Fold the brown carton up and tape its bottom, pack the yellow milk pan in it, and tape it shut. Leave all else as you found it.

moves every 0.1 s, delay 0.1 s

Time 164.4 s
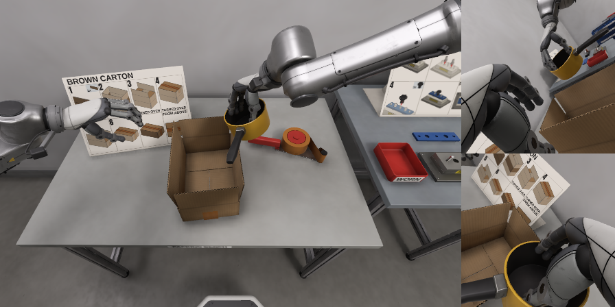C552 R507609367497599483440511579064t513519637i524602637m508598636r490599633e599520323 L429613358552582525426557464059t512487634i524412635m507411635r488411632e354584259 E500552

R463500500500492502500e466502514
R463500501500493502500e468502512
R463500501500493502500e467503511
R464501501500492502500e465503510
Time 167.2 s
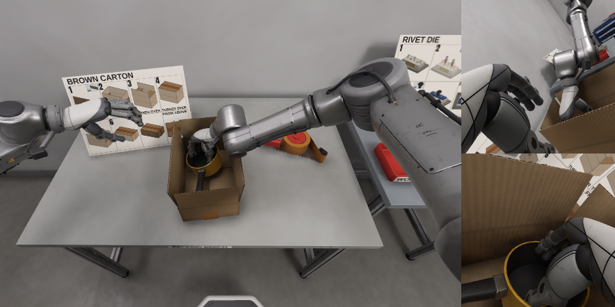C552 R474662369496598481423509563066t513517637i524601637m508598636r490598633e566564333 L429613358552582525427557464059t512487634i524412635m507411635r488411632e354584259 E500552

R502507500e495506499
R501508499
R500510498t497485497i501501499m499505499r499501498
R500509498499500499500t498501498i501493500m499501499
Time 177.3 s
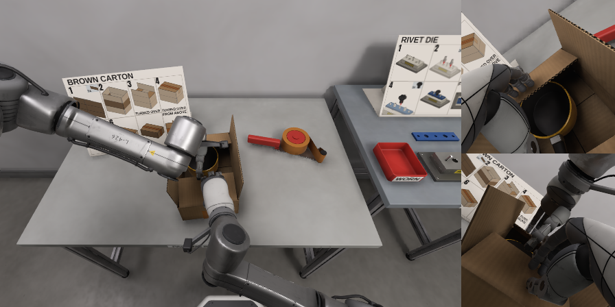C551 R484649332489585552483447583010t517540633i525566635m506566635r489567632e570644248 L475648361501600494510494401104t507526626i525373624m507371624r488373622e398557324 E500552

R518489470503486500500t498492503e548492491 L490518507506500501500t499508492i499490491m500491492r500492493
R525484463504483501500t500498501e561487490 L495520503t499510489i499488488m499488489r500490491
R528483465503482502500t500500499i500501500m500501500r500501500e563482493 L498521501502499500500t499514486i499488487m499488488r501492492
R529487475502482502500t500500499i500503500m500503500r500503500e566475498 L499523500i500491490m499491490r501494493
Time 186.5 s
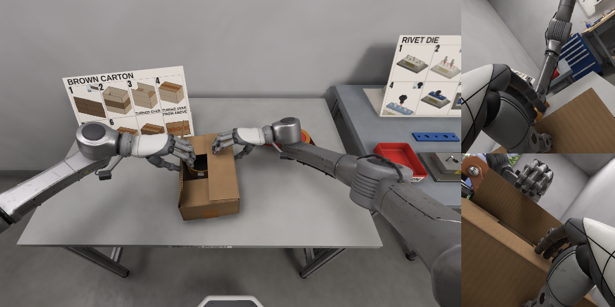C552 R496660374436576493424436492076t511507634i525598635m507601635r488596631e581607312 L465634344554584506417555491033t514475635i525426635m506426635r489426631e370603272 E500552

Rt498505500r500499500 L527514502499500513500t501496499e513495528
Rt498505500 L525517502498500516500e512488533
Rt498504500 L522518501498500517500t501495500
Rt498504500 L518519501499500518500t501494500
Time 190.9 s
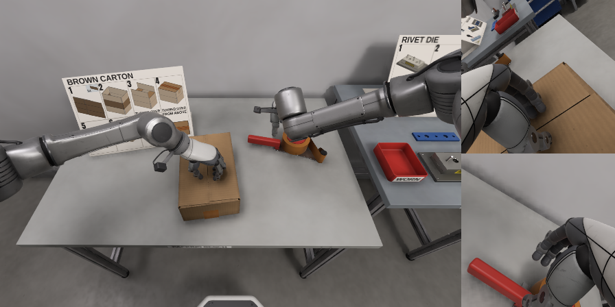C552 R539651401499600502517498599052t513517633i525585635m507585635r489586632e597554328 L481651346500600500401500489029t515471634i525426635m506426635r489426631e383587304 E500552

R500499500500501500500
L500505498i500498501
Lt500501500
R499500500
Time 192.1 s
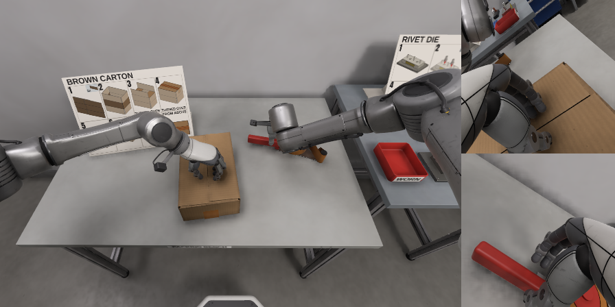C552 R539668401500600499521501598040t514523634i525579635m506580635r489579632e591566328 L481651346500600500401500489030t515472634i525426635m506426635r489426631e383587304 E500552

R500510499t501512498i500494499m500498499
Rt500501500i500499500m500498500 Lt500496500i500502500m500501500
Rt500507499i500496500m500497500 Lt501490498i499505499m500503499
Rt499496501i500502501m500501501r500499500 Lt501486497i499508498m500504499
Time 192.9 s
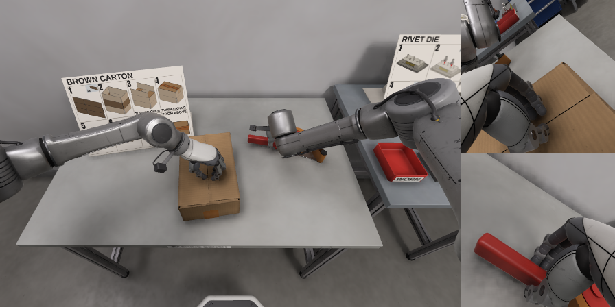C552 R539672401500600500521500598028t515530634i525572636m506575635r489573632e589570327 L481652346501600500401501489014t517461631i524432633m506429634r489426631e383588303 E500552

Ri500495500m500495500r500495500 Lt498507502i500496501m500498501
Rt500503500i500494500m500495500r500494500
Rt500498500i500496500m500495500r500494500 Lt498508502i501496501
Ri500499500m500495500r500499500
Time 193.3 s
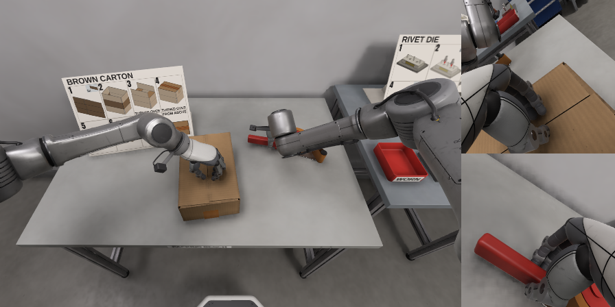C552 R539672401500600500521500598020t515532634i525567636m506568635r489567632e589570327 L481651346501600500401501489017t517463632i524431634m506429634r489426631e383588303 E500552

Rm500495500
Rm500497500 Li500496501m500498501
Rt502518495i499489496m500495497r500497499 Lt499507502
Rt504535487i497479492m500491495r500495498
Rt506545478i496474488m499487493r500493497
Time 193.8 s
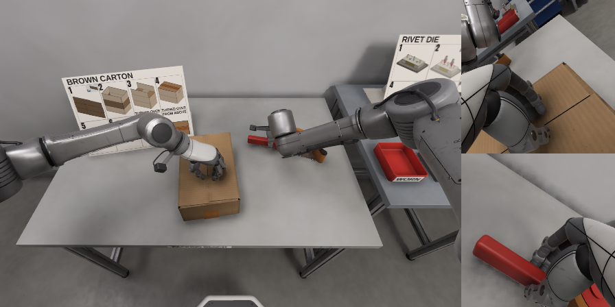C552 R539672401500600500521500598019t515530634i525565635m507565636r489566632e589570327 L481651346501600500401501489018t516464632i524430634m506429634r489426631e383588303 E500552

Rt506543479
Rt505543479m499486494r500494498 Lt499507501
Rt505543479
Rt505543479
Rt505543479
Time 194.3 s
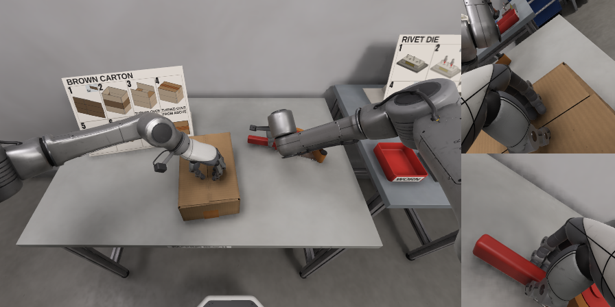C552 R539672401499600500521500598016t516532634i526564635m506565635r488565631e589570327 L481651346501600500401501489021t516466633i524430634m506429634r489426631e383588303 E500552

Rt505543479
R503492499501500504500t505543479
R506481498502500510500t505543479
R511472497503500514500t505543478 Lm500498501
R514467496504500517500t505543479
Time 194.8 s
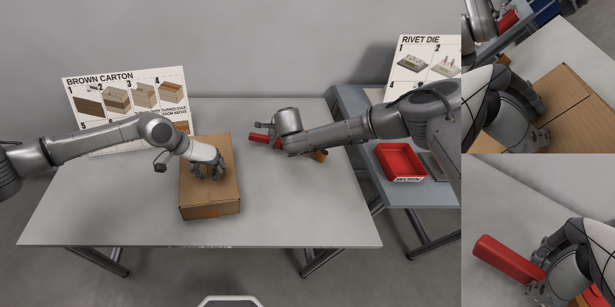C552 R540668401490600501521501598016t516533634i526564635m506565636r488565631e594569326 L481651345501600500401501489021t516466632i524429634m506429634r489426631e383588303 E500552

R516467496505500518500t505543479i495475488e541494479
R517469496505500518500t505542479e539496477
R519470496504500518500t505542479
R521471495504500518500t505542479i498473488m500486493
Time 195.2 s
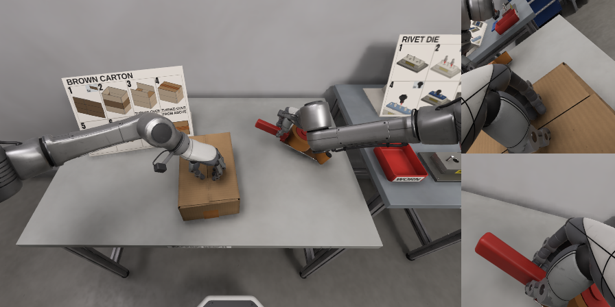C552 R546655400466594507521500598015t516533634i522565635m506565636r488565631e611565317 L481651346501600500401501489021t516466633i524430634m506429634r489426631e383587303 E500552

R523472494504500519500t505542480
R524475494504500519500t505542480
R526477494504500518500t504542479
R527478493505500518500t504542479
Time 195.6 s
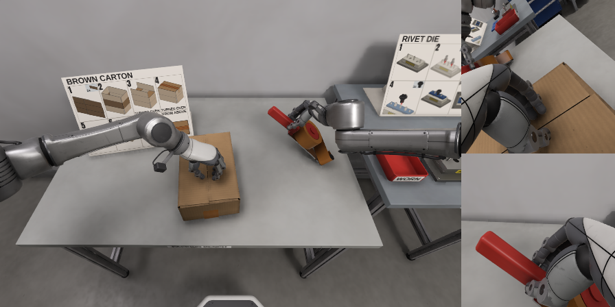C552 R554643398442581511521501598015t516533634i524565636m507565636r488565631e626567305 L481651346501600500401501489021t516467633i524430634m506429634r489426631e383587303 E500552

R528480493505500518500t504542479
R529482493505500518500t504542479
R531484493504500518500t504542479
R531486492504500518500t504542479
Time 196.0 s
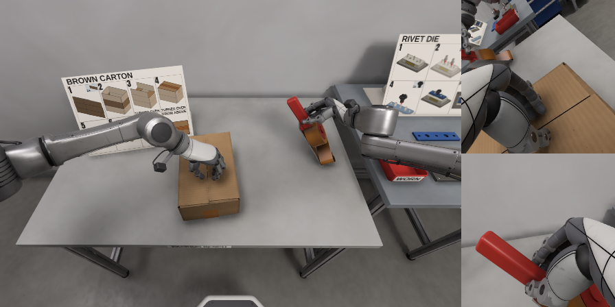C552 R565635396424563516520501598015t516533634i524565636m507565636r488565631e635575290 L481651346500600500401500489022t516467633i524430634m506429634r489426631e383587304 E500552

R532488492505501518500t504542479
R532490492505501518500t504542479
R532492492504500517500t504542479
R532493492504500517500t504542479
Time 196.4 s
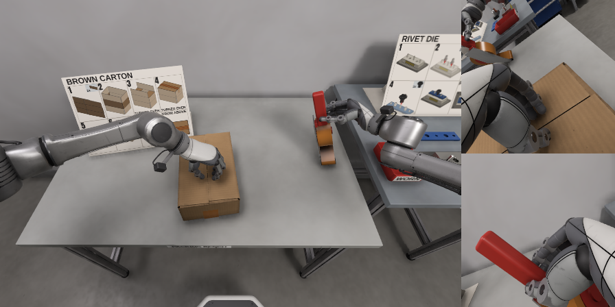C552 R577630394411543519521500598015t516533634i524565636m507565636r488565631e639583279 L481651346500600500401500489022t516467633i524430634m506429634r489426631e383587304 E500552

R531489492504500518500t504542479e497515490
R531484492504500518500t504542479
R531473492504501517500t504542479
R530464492504501517500t504542479
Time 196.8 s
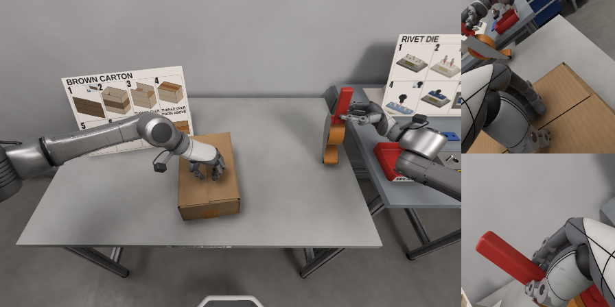C552 R592624390403514520520501598015t516533634i524565636m507565636r488565631e639589274 L481651346500600500401500489022t516467633i524430634m506429634r489426631e383588304 E500552

R521469495503500512500t504542479
R508485497t503542480
R500495499501500501500t503542480
Rt503542480
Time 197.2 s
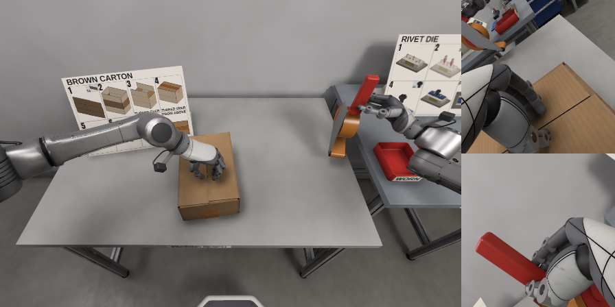C552 R599614389402500521521501598015t516533634i524565636m507565635r488564631e641587271 L481651346500600500401500489022t516467633i524430634m506429634r489426631e383588304 E500552

R498499500t503542479m499486492
R483498506500498500500t503542479
R462496515500496500500t503542480
R448495521501494500500t503542480m498486493
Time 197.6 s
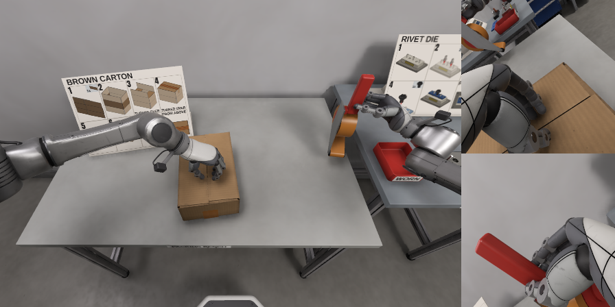C552 R595614391402500519519501598015t516533634i524565636m507564635r488564631e640587273 L481651346500600500401500489022t516467633i524430634m506429634r489426631e382588304 E500552

R445494522501494500500t503542479
R446495521501494500500t503542479
R447494521501494500500t503542480
R447494521500494499500t503542480
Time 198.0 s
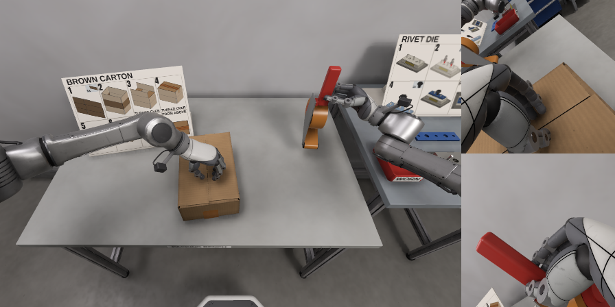C552 R573612400401499510510499600015t516533634i524565636m505564635r488564631e632590285 L481651346500600500401500489022t516467633i524429634m506429634r489426631e383588304 E500552

R447494522500494499500t503542480
R447495521501495500500t503542480
R447495521501495500500t502542480i497473487
R446495521500494499500t502542480
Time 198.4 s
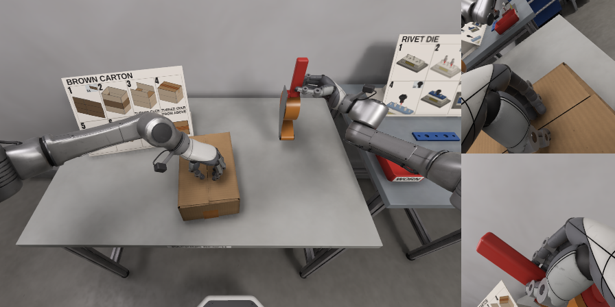C552 R551611409400499501501499600015t516533634i524565636m505564635r488564631e620591298 L481651346500600500401500489022t516467633i524429634m506429634r489426631e383588303 E500552

R446494522500494499500t502542480
R447495521501495499500t502542480
R447495520501495500500t502542480
R447496515500496500500t502542480r501496499
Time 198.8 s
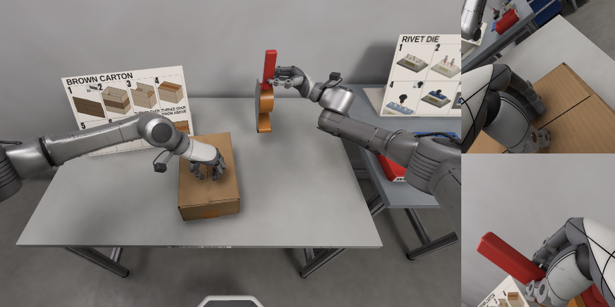C552 R529609417400500492492498600015t516533634i524565636m505564635r488564631e603590312 L481651346500600500401500489022t516467633i524429634m506428635r489426631e383587303 E500552

R447497510499497499500t502542480
R448498503498499499500t502542480
R448499498498500500500t501541480 Lt499503501
R449501495498500500500t501541480
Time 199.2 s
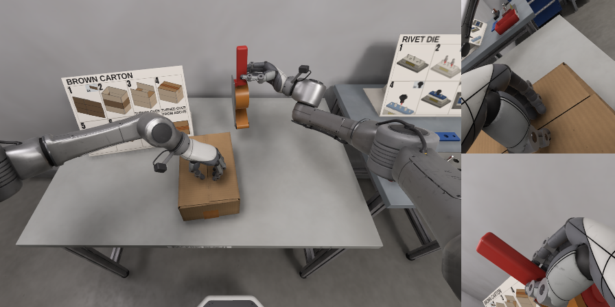C552 R507609421401500487487500599015t516533634i524565636m505564635r489564631e586590321 L481651345501600500401501489022t516467633i524429634m506428635r489426631e383587303 E500552

R450501494498500500500t501541480
R455505496496501499500t501541480 Lt499504501
R462510499495501499500t501541480
R469515502494500499500t501541480
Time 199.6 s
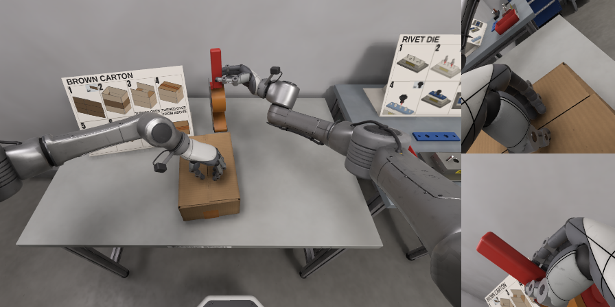C552 R487611420401500488488505599015t516533634i524565636m505564635r489564631e575592322 L481651345501600500401501489022t516467633i524429634m506428635r489426631e383587303 E500552

R474519503492500499500t501541480
R482513502494501499500t501541480
R493504500t501541480
Rt500541480
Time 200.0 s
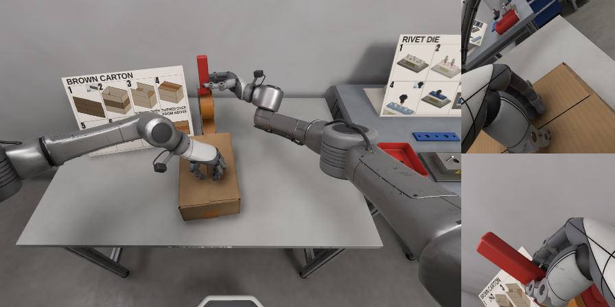C552 R477618421401500488488514598015t516533634i524565636m505564635r489564631e561592324 L482651345501600500401501489023t516467633i524428634m506428635r489426631e384588303 E500552

Rt500541480
Rt500541480
R500499497495500499500t500541480
R500501496487500499500t500541480
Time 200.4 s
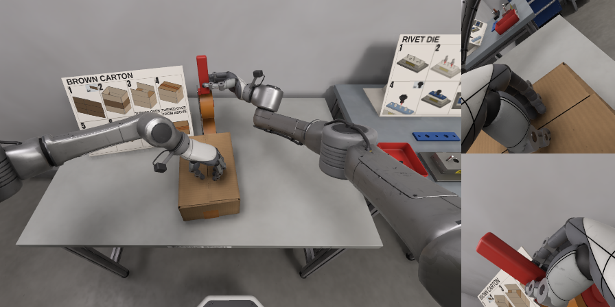C552 R477618422401500488488514598015t516533634i524565636m505564635r489564631e560592324 L481651345501600500401501489023t516467633i524429634m506428635r489426631e383587303 E500552

R500501495482500498500t500541480
R500501495481500498500t500541480
R502500494481499498500t500541480r499494498
R503499493481499497500t500542480i497475488r499492497e506470512
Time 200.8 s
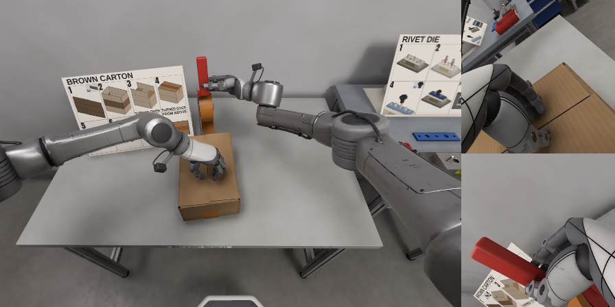C552 R476619421401499488489538592016t516532634i524563635m506565635r490567632e566587326 L481651345501600500401501489023t516467633i524429634m506428635r489426631e383587303 E500552

R502498493480499497500t500542480i497477489m500485493e502459514
R502498492480500497500t500543480e495447518
R504496492483500497500t500543480e494451513
R506491492489501498500t500544479r499486495e499464509
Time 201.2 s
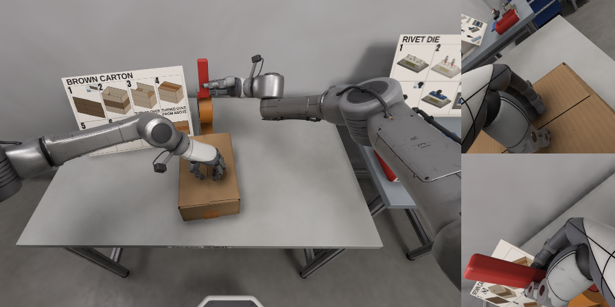C552 R477620419401499487489557581018t515530634i521561635m507567636r490573633e568572331 L481651345501600500401501489023t516467633i524429634m506428635r489426631e383588303 E500552

R503486489t500545479e505475505
R502484488497500499500t500546479i500480491m499484493e507476503
R501483486499499500500t500546478r498485495
R501484484501499500500t500546478
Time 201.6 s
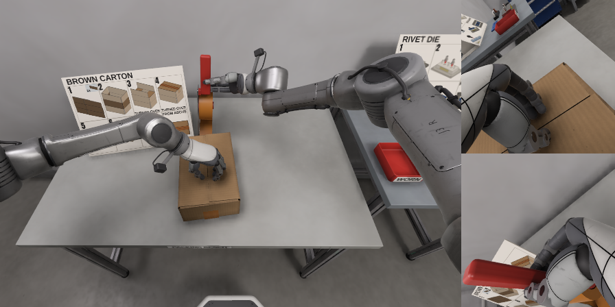C552 R479614417401500489491560580019t515528635i520560634m507567636r491574633e572562333 L481651345501600500401501489023t516467633i524429634m506428635r489426631e383587303 E500552

R500486480504499501500t500547478i502480491
R500487474508499502500t500547478
R500487470511499502500t500547478r498486495
R500487470512499502500t500547478
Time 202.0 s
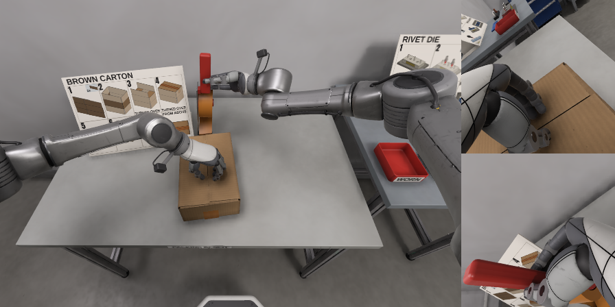C552 R480609411401501489491547588019t515528635i519560634m507567636r490574633e584566330 L481651345501600500401501489023t516467633i524429634m506428635r489426631e383587303 E500552

R499488469512498503500t500547478
R500490468513498503500t500547478
R500492468514499503500t500547478
R501493468514499503500t500547478
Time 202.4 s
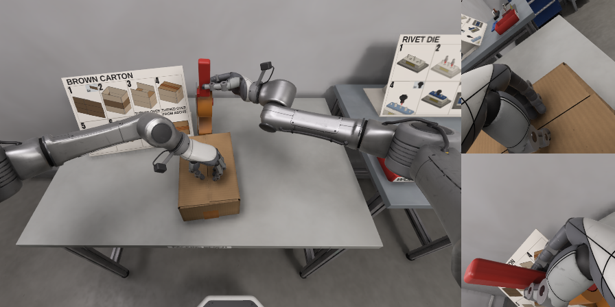C552 R480605399401501488489525596019t515528635i519560634m507566636r489573632e594587319 L481651345501600500401501489023t516467633i524429634m506428635r489426631e383588303 E500552

R501494468514499503500t500547478r499488496
R501495469514499503500t500547478
R501497469513500503500t499547478
R501499469513500503500t499547478
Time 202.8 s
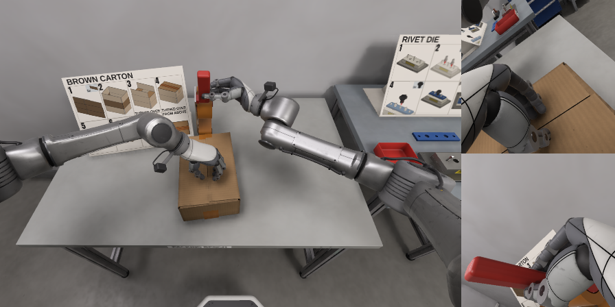C552 R481603388401501488488501599019t515528635i519560634m507566635r489573632e596604307 L481651345501600500401501489023t516467633i524429634m506428635r489426631e383588303 E500552

R502501468511499502500t499547478
R502501466507499502500t499547478
R503502464504500502500t499547478
R504503463502500501500t499547478
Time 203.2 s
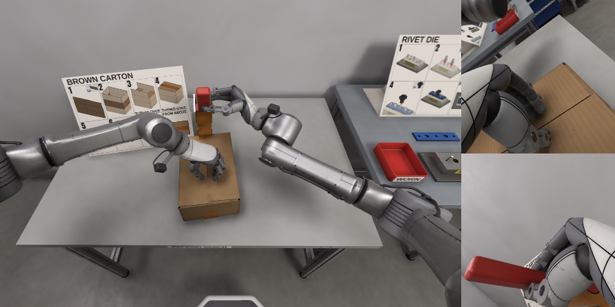C552 R482603377401501488488485598019t515528635i519560634m507566635r489572632e596616296 L481651346501600500401501489023t516467633i524428635m506428635r489426631e383588303 E500552

R504504463t499547478
R504503464t498547477
R503502474t498547478
R502502488t498547478
